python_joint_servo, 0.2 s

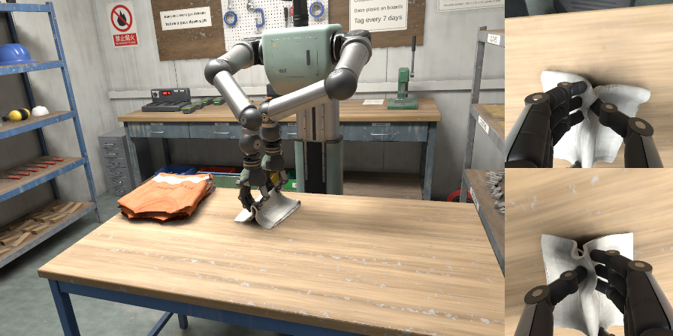R joints 85 -3 -123 63 -58 9 -110, 562 12 862, 0 0 -100, 1 -100 0, 8, tips 0 -11 142, 23 10 145, 0 14 146, -23 11 145. L joints 76 12 -108 100 -71 -18 89, 397 8 861, 0 -1 -100, -2 100 -1, 8, tips 0 10 142, 23 -11 145, 0 -15 146, -23 -12 145. Torso joints 847. Base. Camera 1649 657 1449, -81 -48 -33, -49 87 -8
right.servo_j([1.485, -0.054, -2.147, 1.102, -1.013, 0.162, -1.925])
right.gripper.move(0.008)
right.move_thumb(0.000, -0.011, 0.142)
right.move_index(0.023, 0.010, 0.145)
right.move_middle(0.000, 0.014, 0.146)
right.move_ring(-0.023, 0.011, 0.145)
left.servo_j([1.318, 0.203, -1.893, 1.742, -1.231, -0.307, 1.549])
left.gripper.move(0.008)
left.move_thumb(0.000, 0.010, 0.142)
left.move_index(0.023, -0.011, 0.145)
left.move_middle(0.000, -0.015, 0.146)
left.move_ring(-0.023, -0.012, 0.145)
torso.move(0.847)
base.move(0.000, 0.000, 0.000)

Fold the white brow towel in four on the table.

right.servo_j([1.527, -0.032, -2.117, 1.152, -1.047, 0.167, -1.887])
right.gripper.move(0.000)
right.move_thumb(0.000, -0.004, 0.139)
right.move_index(0.023, 0.008, 0.144)
right.move_middle(0.000, 0.008, 0.144)
right.move_ring(-0.023, 0.009, 0.144)
left.servo_j([1.397, 0.194, -1.918, 1.793, -1.230, -0.246, 1.590])
left.gripper.move(0.000)
left.move_thumb(0.000, 0.006, 0.140)
left.move_index(0.023, -0.010, 0.144)
left.move_middle(0.000, -0.009, 0.144)
left.move_ring(-0.023, -0.009, 0.144)
